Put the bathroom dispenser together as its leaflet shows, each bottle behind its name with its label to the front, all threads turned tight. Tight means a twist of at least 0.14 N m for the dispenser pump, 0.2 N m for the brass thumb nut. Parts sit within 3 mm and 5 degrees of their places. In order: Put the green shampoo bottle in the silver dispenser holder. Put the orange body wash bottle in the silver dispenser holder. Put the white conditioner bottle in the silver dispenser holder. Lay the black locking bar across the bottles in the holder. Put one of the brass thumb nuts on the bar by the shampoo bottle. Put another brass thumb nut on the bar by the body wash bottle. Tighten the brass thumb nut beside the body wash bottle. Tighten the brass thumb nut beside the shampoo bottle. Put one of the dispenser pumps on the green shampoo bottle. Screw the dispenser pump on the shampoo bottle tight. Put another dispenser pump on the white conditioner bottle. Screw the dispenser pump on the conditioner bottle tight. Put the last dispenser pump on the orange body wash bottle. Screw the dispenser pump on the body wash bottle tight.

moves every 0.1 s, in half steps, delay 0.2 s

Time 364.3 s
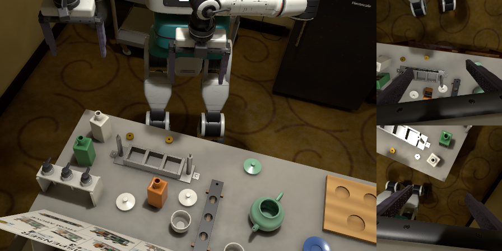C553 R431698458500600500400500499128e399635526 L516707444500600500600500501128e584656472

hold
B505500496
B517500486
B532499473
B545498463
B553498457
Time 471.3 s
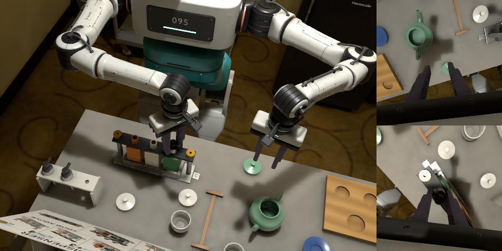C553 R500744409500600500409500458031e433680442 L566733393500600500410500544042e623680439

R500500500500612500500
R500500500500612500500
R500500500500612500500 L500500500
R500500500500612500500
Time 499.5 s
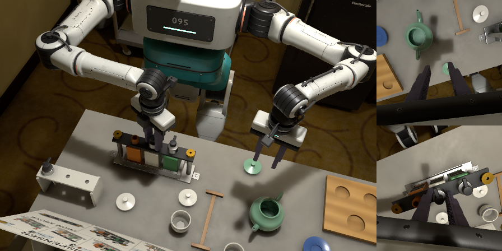C553 R486744413500600500570500429031e419684446 L566733393500600500410500544042e623679440

hold
R499500498500504500515
hold
hold
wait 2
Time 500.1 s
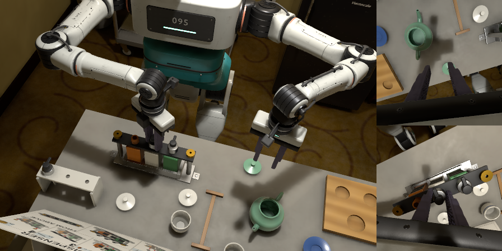C553 R486744413500600500568500427031e419684446 L566733393500600500410500544042e623679440

hold
R500500500
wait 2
R500460500
R493424500500496500500
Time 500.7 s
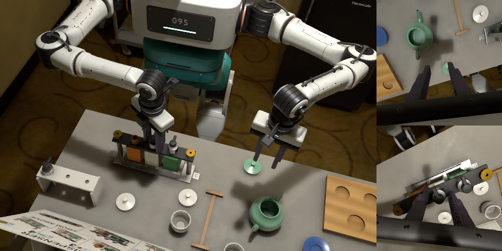C553 R486744413500600500567500426046e419684446 L566733393500600500410500544042e623679440

R462430490500480500500
R423458478500464500500
R395482470500458500500
R388494470500456500500
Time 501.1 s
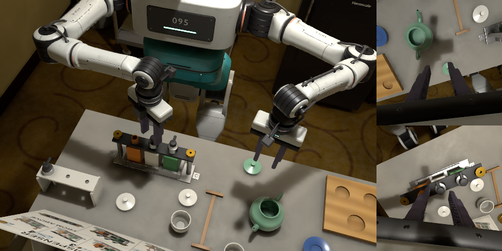C553 R485734412500600500570500428046e418678447 L566733393500600500410500544042e623679440

R387500468500458500500
R386500466500458500500
R385500469501458502500
R385500469499458503500
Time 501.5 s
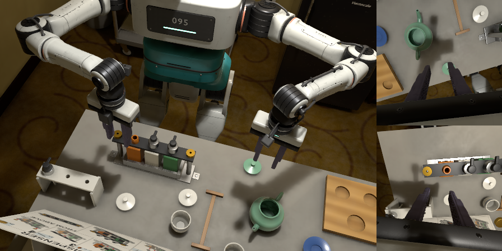C553 R459730405501600500590499456046e404679455 L566733393500600500410500544042e623679440

R385502469498458501500
R385502469500456500500
R387502468498456501500
R394508469498458501500
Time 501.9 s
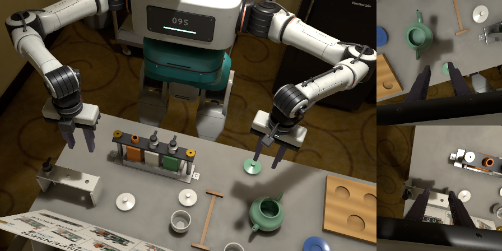C553 R437730399500600500598500483046e396680461 L566733393500600500410500544042e623679440

R424526477499462503500
R458542487499468503500
R484532496498482501500
R495512499498494501500
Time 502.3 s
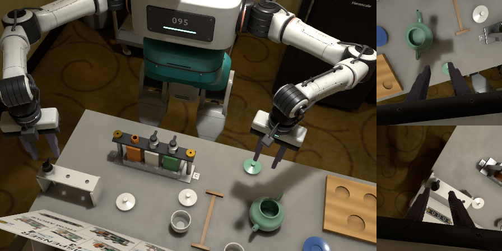C553 R412733393501600500598499517046e394681464 L566733393500600500410500544042e623679440

hold
hold
hold
hold
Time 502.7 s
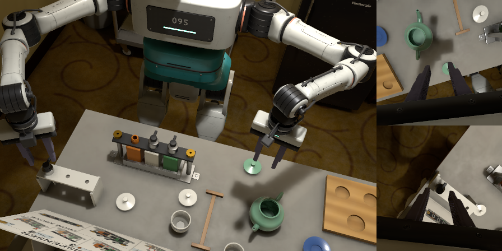C553 R410737392500600500597500525046e393683464 L566733393500600500410500544042e623679440

R502520499
R502540499500502500500
R500552500
R501552502500502500500
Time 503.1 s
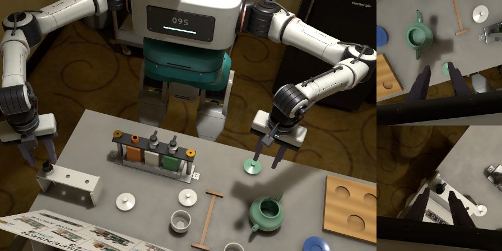C553 R410740392500600500597500525046e393684464 L566733393500600500410500544042e623679440

R501546502500502500500e497512502
R500538500
R500520500
R500508500
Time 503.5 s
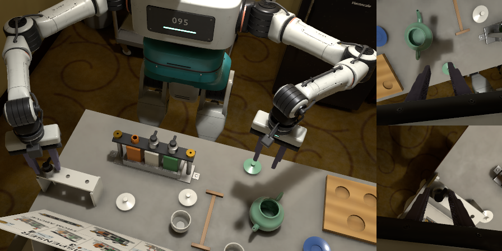C553 R410750392500600500597500524046e392688465 L566733393500600500410500544042e623679440

hold
hold
R500500500500500500460
R500500500500500500460
R500500500500500500460
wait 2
R500500500500500500468
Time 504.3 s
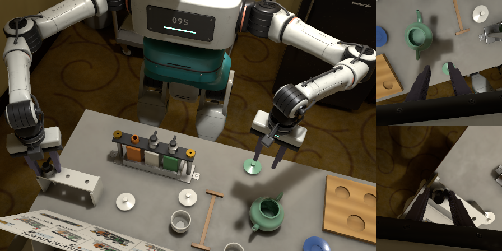C553 R410752392500600500597500524046e392689465 L566733393500600500410500544042e623679440

hold
hold
R500480500500484500500
R500446500500454500500
R500416500500426500500
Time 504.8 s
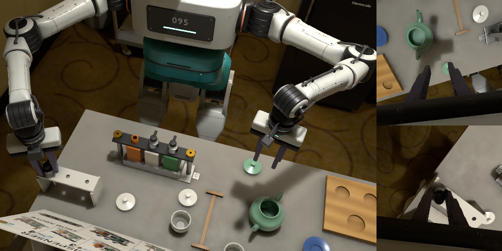C553 R410752392500600500597500524031e392689465 L566733393500600500410500544042e623679440

R500398500500410500500
R503392501502402499500
R508394502503398501500
R527412510501398502500e516450495
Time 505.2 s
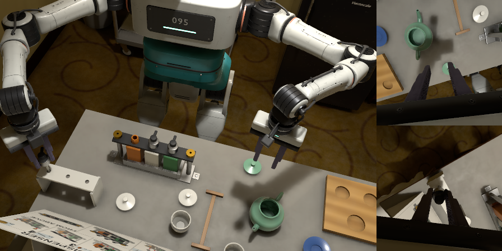C553 R410736392500600499574500567031e393682464 L566733393500600500410500544042e623679440

R549440520500398500500e507454505
R571468531500398500500e502462508
R591490538502400499500e504480502
R603500542502400499500e505494497
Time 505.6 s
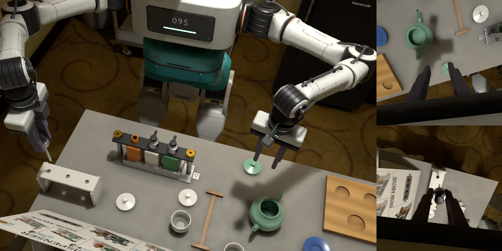C553 R416717394500600500507500600031e396671464 L566733393500600500410500544042e623679440

R605502541502398499500e512488493
R605502541502398499500e519484489
R606504543502400499500e526490481
R606502543502400499500e530496476
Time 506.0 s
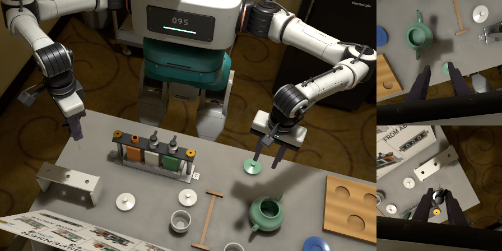C553 R437716403499600499436500576031e397667464 L566733393500600500410500544042e623679440

R606502543502400499500
R594502538502410499500
R577502530502426499500
R550502519501450497500
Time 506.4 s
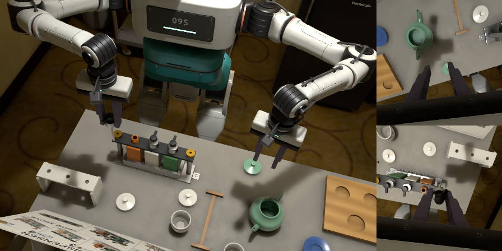C553 R460717412499600500401499511031e404666458 L566733393500600500410500544042e623679440

R522502510501478497500
R504500502
hold
hold
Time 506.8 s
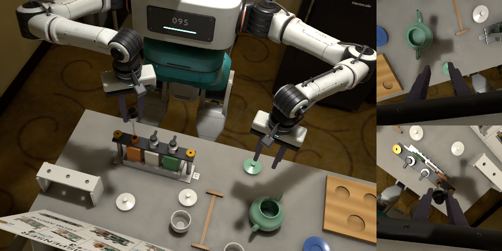C553 R472717417500600500404500472031e409667454 L566733393500600500410500544042e623679440

R500520500
R500544500
R499568498
R499582498
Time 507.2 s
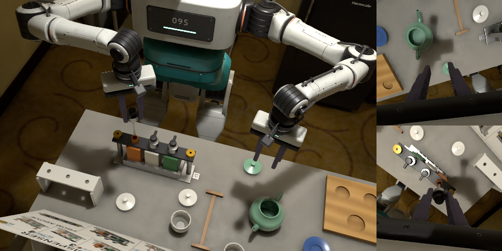C553 R472718417500600500404500472031e409668454 L566733393500600500410500544042e623679440

R500582500
R500572500e493528500
R500550500
R500530500
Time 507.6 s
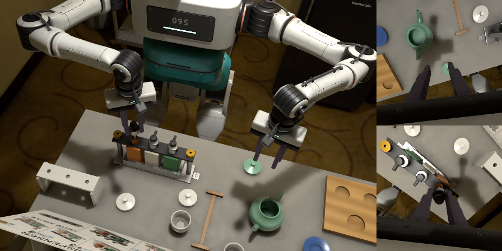C553 R472735416500600500404500472031e407676454 L566733393500600500410500544042e623679440

R500514500
hold
R500502500
hold
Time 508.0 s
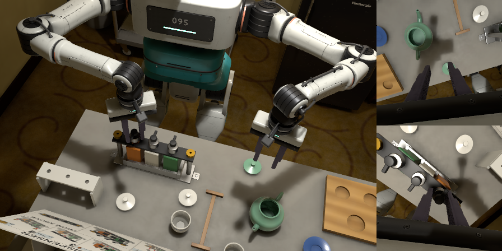C553 R472742416500600500404500472031e406679454 L566733393500600500410500544042e623679440

R500502500500506500500
R500502500500546500500
R500502500500590500500
R500502500500610500500
R500502500500612500500
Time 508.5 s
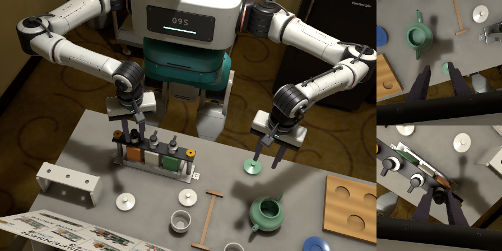C553 R472742416500600500402500478031e406679454 L566733393500600500410500544042e623679440

R500502500500614500500
R500502500500614500500e503486501
R500502500500612500500
R500502500500612500500
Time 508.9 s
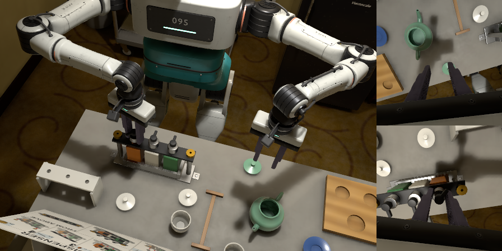C553 R472742416500600500423500564031e406678454 L566733393500600500410500544042e623679440

R500502500500612500500
R500502500500612500500
R500502500500614500500e501486502
R500502500500614500500
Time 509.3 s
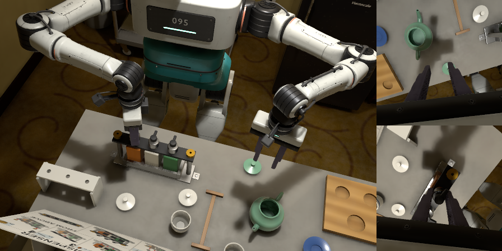C553 R472742416500600500497500600031e407675454 L566733393500600500410500544042e623679440

R500502500500612500500
R500502500500612500500
R500502500500612500500
R500502500500612500500e502482503
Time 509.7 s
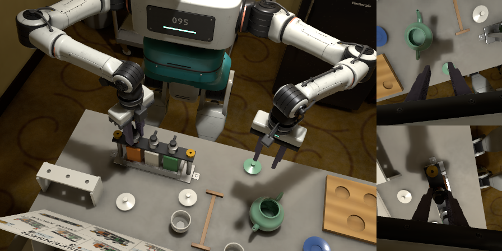C553 R472743416500600500573500569031e407673454 L566733393500600500410500544042e623679440

R500502500500614500500
R500502500500614500500
R500502500500612500500
R500502500500612500500
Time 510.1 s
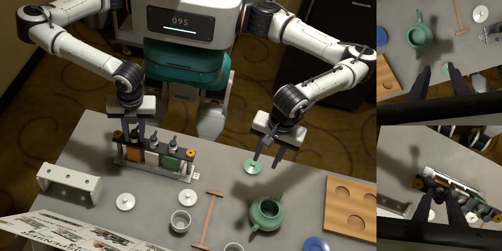C553 R472743416500600500600500502031e407670455 L566733393500600500410500544042e623679440

R500502500500612500500
R500502500500612500500
R500502500500614500500
R500500500500610500500e506478503
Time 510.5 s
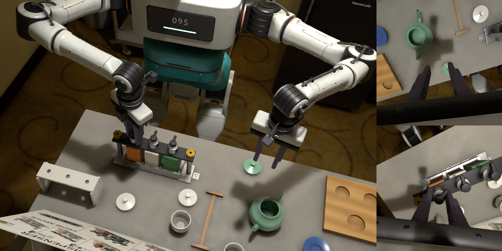C553 R472743416500600500567500426031e408667455 L566733393500600500410500544042e623679440

R500500500500586500500
R500500500500560500517
R500500500500532500500
hold
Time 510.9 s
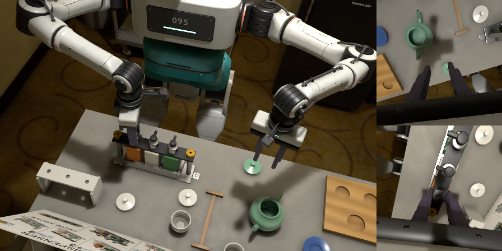C553 R472743416500600500486500401031e409664456 L566733393500600500410500544042e623679440

hold
hold
hold
R500494500
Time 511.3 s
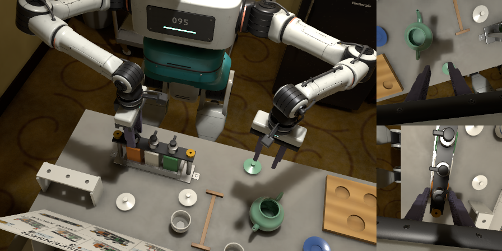C553 R472743417500600500472500404047e409663456 L566733393500600500410500544042e623679440

R500466500
R499438498500492500500
R500444500500452500500
R500468500500410500500
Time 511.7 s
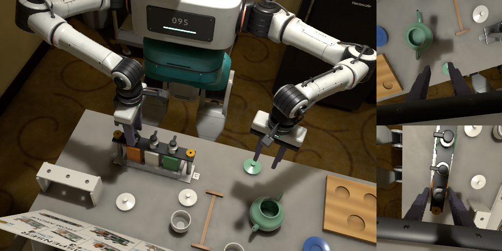C553 R472740416500600500473500404048e409662456 L566733393500600500410500544042e623679440

R499488498500390500500
R500498500500386500500
R500500500500384500500
R500500500500384500500
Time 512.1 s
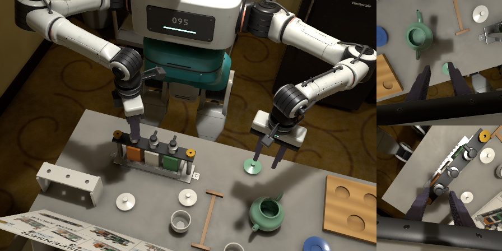C553 R471732416500600500538500408048e408661457 L566733393500600500410500544042e623679440

R500500500500384500500
R500502500500384500500e501508497
R500500500500386500500
R500500500500386500500
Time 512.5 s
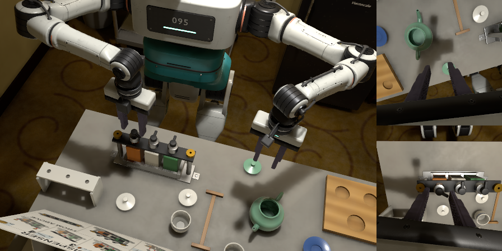C553 R471732416500600500595500470048e407666456 L566733393500600500410500544042e623679440

R500500500500384500500
R500500500500384500500
R500500500500386500500
R500502500500386500500
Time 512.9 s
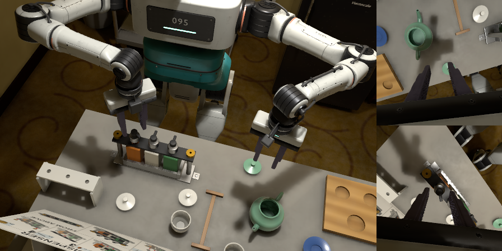C553 R471732416500600500585500553048e407669455 L566733393500600500410500544042e623679440

R502500499500384500500
R500500500500384500500
R500500500500386500500e499510498
R500500500502386499500
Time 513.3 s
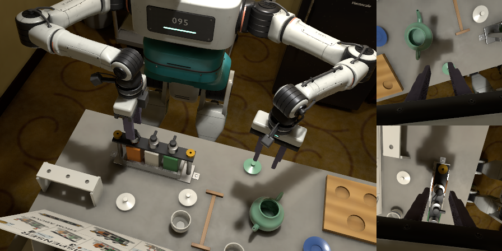C553 R472732416500600500514500599048e407672454 L566733393500600500410500544042e623679440

R500500500502384499500
R500500500500384500500
R500500500500384500500
R500500500500384500500e502502499
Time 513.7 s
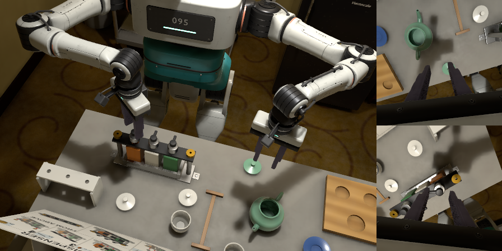C553 R472732416500600500434500575048e407675454 L566733393500600500410500544042e623679440

R500502500500386500500
R500500500500386500500
R500500500500384500500
R500500500500390500500
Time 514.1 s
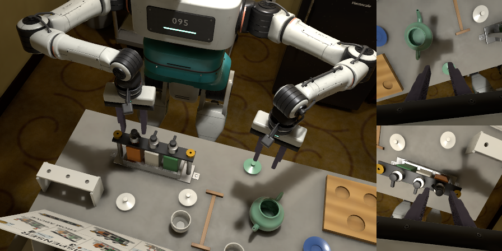C553 R472732416500600500400500498048e407677453 L566733393500600500410500543042e623679440

R500500500498412501500
R500500500498438501500
R500500500500468500500
hold
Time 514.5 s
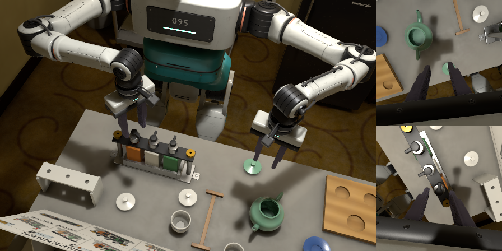C553 R472732416500600500427500432048e407679453 L566733393500600500410500544042e623679440

hold
R500500500500500500500
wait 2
R501522502
R501544502
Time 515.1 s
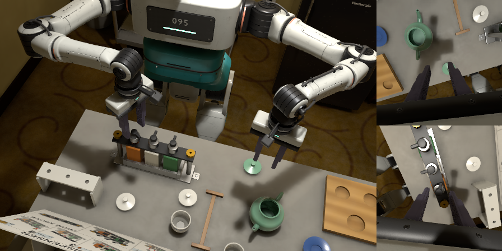C553 R471732416500600500433500425048e408679453 L566733393500600500410500544042e623679440

R500554500
R499548498500500500460
R498528501500500500460
R500510500500500500460
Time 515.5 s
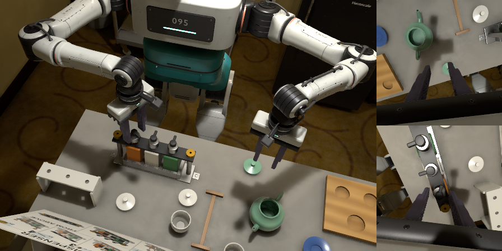C553 R472739416500600500433500426048e407683453 L566733393500600500410500544042e623679440

hold
R500500500500500500469
hold
R500500500500508500500
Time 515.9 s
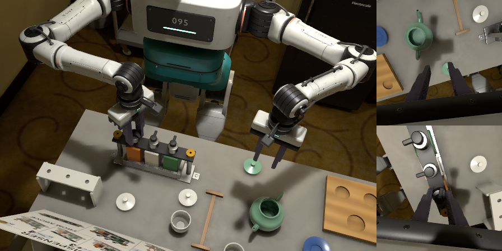C553 R472743416500600500433500425031e407685453 L566733393500600500410500544042e623679440

R500500500500548500500
R500500500500592500500e498490501
R500500500500612500500
R500500500500614500500
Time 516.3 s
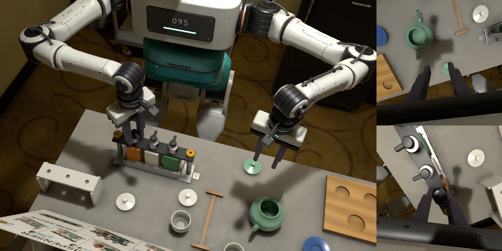C553 R472743416500600500417500444031e407685453 L566733393500600500410500544042e623679440

R501500497500614500500
R501500497500616500500
R500500500498616501500
R500500500498616501500
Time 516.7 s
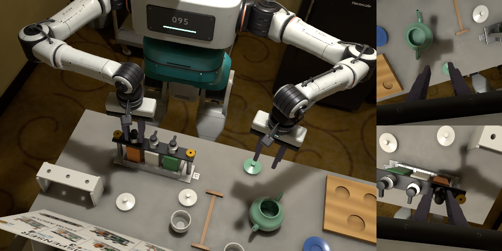C553 R471743416500600501404500526031e406684453 L566733393500600500410500544042e623679440

R500500500500616500500
R500500500500616500500e499488503
R500502500498614501500
R500500500498614501500
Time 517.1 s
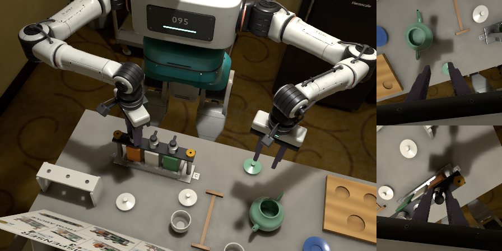C553 R472743416500600501458499591031e407683453 L566733393500600500410500544042e623679440

R499500498500616500500
R499502498500616500500
R500502500498616501500
R500502500498616501500
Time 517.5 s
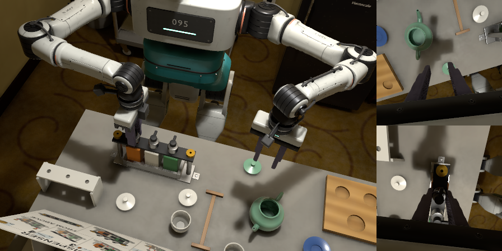C553 R471743416500600501542499591031e407681453 L566733393500600500410500543042e623680440

R500502500500616500500
R499502498500616500500
R502502499498614501500
R502502499498614501500
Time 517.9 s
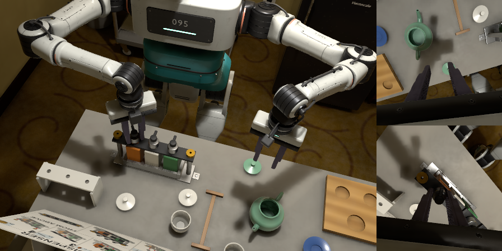C553 R471743416500600500596500526031e406681453 L566733393500600500410500544042e623680440

R500502500500616500500
R499502498500616500500
R500502500500616500500
R502502499498616501500
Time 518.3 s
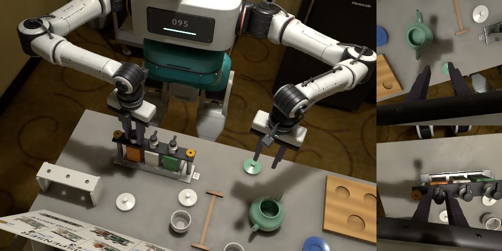C553 R472743417500600500588500453031e406679453 L566733393500600500410500544042e623680440

R502502499498614501500
R499502498500610500500
R499500498500590500500
R499500498500562500517
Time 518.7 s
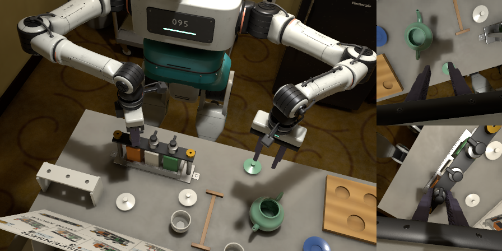C553 R472744417500600500511500401031e407678454 L566733393500600500410500544042e623680440

R500500500500532500500
hold
hold
R500496500
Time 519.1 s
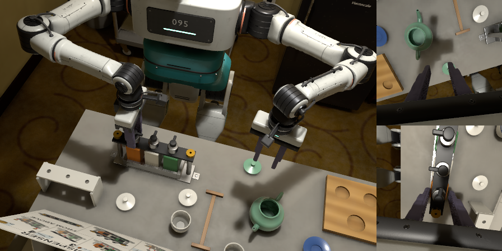C553 R471744416500600501472500404048e407677454 L566733393500600500410500544042e623680440

R500466500
R500438500
R500452500
R500484500
